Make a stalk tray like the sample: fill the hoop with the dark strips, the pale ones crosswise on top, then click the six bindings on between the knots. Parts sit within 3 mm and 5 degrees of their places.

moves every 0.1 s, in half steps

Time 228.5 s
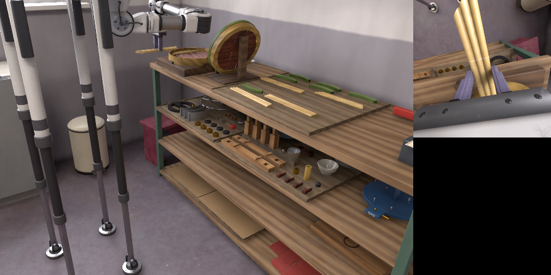C526 R445608727500600500443500582038e498561657

R620502572e502500495
R621502573
R619502574502498499500
R619504574
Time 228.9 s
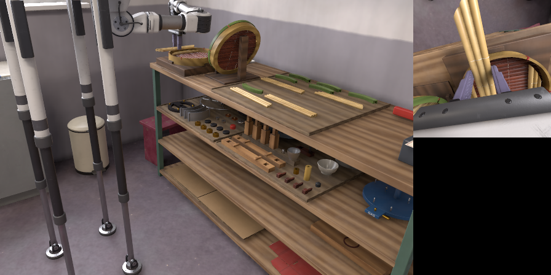C526 R469609741499600499443500582038e498561657

R619502574
R617504573
R603512566
R583522555
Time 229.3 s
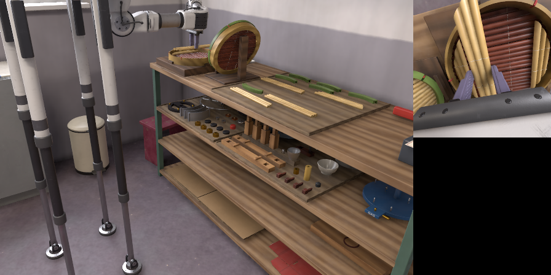C526 R490610753499600499442500582038e495559665

R550530533
R521532513
R503524503
R500510500502500499500
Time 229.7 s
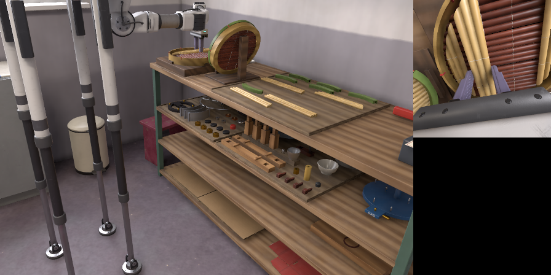C526 R496616757500600500442500582038e492560668

hold
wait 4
R498498501
hold
hold
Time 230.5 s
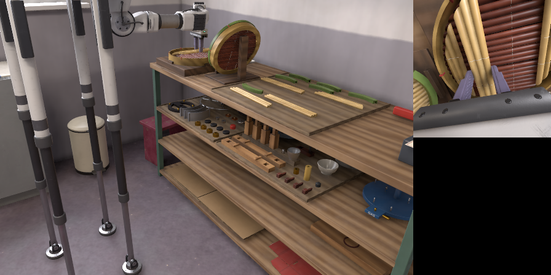C526 R496616758500600500442500582038e493561668

hold
R501502491500502500500
R501504487
R502508488500502500500
R498512496
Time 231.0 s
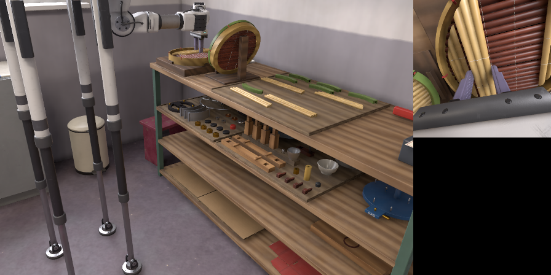C526 R496617756500600500443500582038e494561666

R500518500
R500522500
R500532500
R501538497
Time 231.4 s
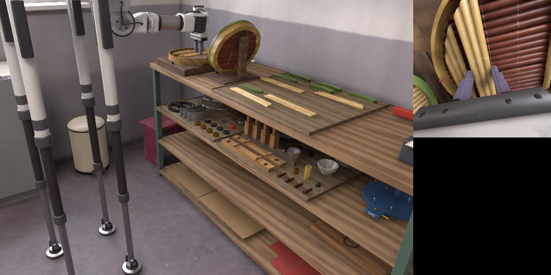C526 R496621756500600500443500582038e494563666

R505530491
R511514485
R513502484
R508500488e505508491
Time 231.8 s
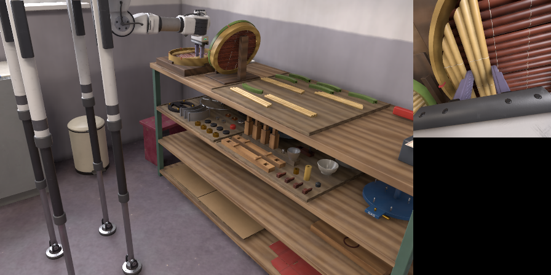C526 R498625753500600500443500582038e495565663

R504500494
hold
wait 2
R500500500500500500510
R500500500500500500504
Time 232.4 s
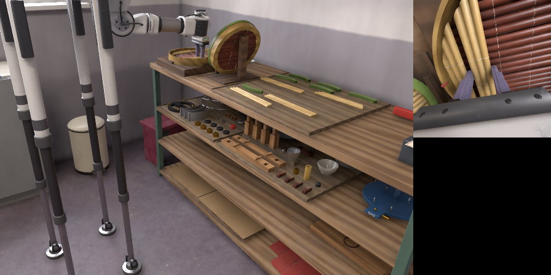C526 R498625753500600500443500582038e495566663

hold
hold
hold
hold
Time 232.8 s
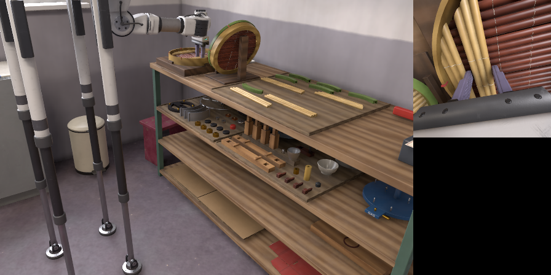C526 R498625753500600500443500582042e495566663

hold
hold
R500488500
R500476500
R500464500
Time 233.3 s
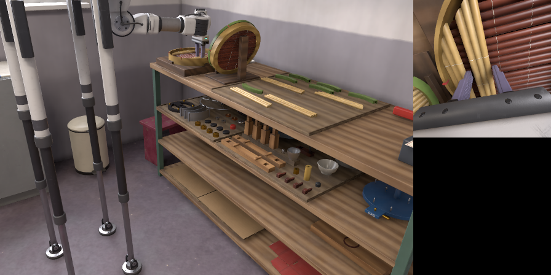C526 R498624753500600500443500582042e495565663

R500458500
R500456500
R498456494498500501508
R485462469
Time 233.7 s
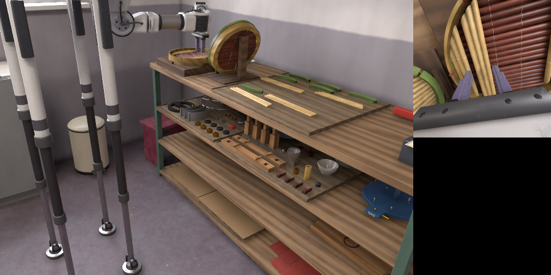C526 R498615752500600500443500582042e496561663

R472468438499504498500
R461478406500512500500
R457488384500520500500e539510395
R456498371498530501500e533520391
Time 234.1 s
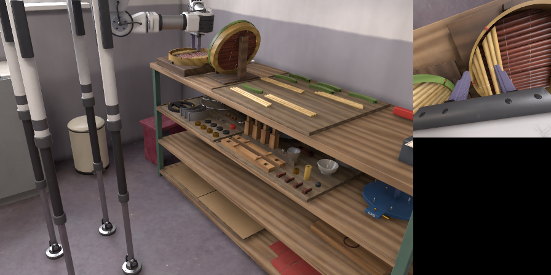C526 R492610739500600500448500585050e502560647

R459502368498538501500
R467502367499542503500
R475500365499542503500e512496376
R485500363498544501500e504478368
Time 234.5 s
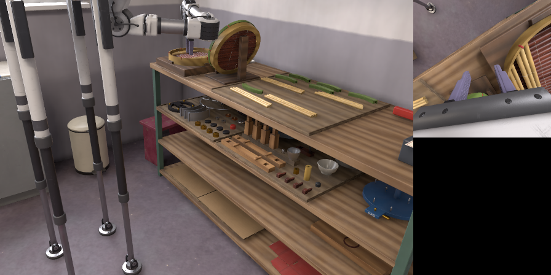C526 R484609709501600501475499597050e507563623

R494502364498544501500e495478362
R509502364498544501500e483496358
R521502366497542503500
R537500370499542503500
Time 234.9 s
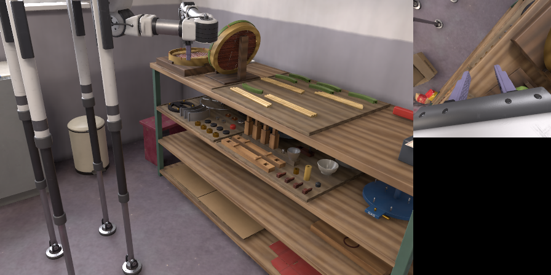C526 R485609686501600500501500600050e504560595

R550500375498544501500
R567500384498544501500
R579500392498542501500
R592500404500542500500e443508415
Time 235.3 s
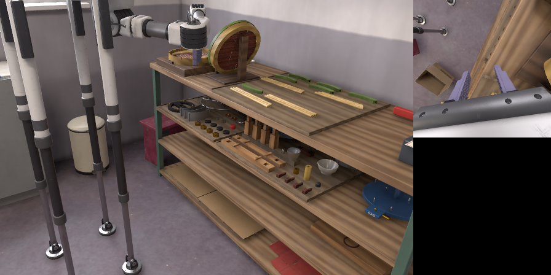C526 R498609658500600500534500594050e492561569

R602500412500542500500
R611500424500544500500
R617498432497544499500
R621498442497542499500
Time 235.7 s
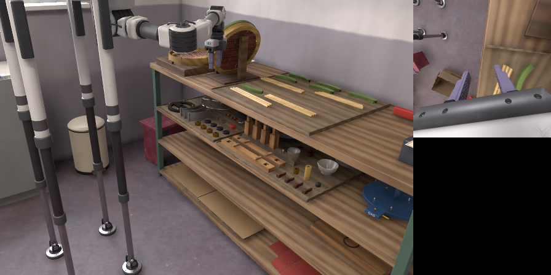C526 R519609642499600500561500580050e485561560

R626500448499540498500
R627500456499536498500
R626500464499530498500
R614500473499520498500
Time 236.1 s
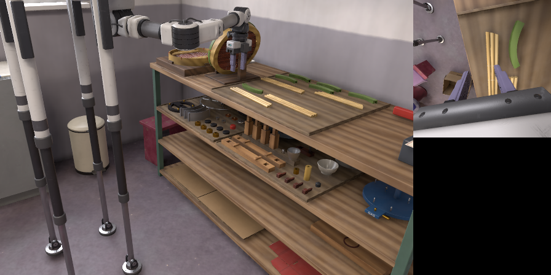C526 R544609632499600500579501562050e488559563

R597504479501512497500
R569508489
R543512495
R522508500
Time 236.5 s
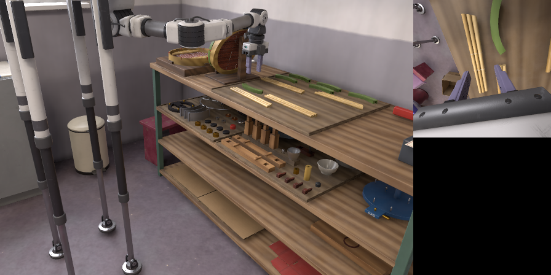C526 R558611628499600500582500557050e492559569

hold
hold
hold
B502498500
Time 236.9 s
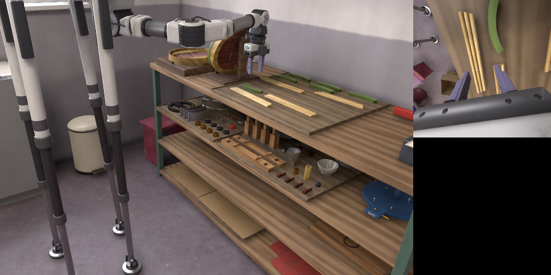C526 R560611628500600500582500557050e493559570

B509493500
R500502500 B519485500
B530477500
B539470500
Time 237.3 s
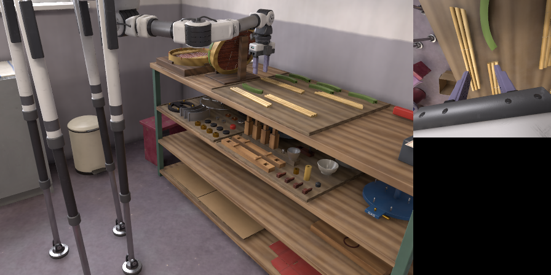C526 R568611628500600500582500557050e501559569

B547465500
B551461500
B554459500
B554459500
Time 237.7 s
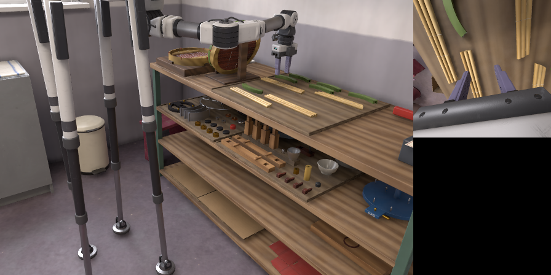C526 R594611627500600500582500557050e526559569

B553461500
B548464500
B542468500
B534474500
